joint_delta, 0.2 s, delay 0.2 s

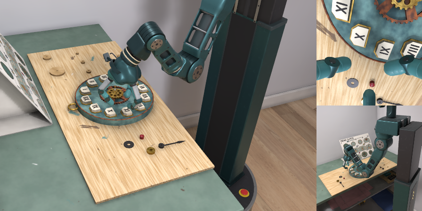R joints -2 21 119 -23 -104 -157, 488 -30 94, 0 0 -100, -83 56 0, 50, tips 0 -37 144, 27 15 137, -27 16 137. Torso joints 619. Base. Camera 1219 749 889, -61 -53 -60, -70 71 9

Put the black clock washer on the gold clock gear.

R446511429506554525495t500504495i498500500m502499500 B500500500
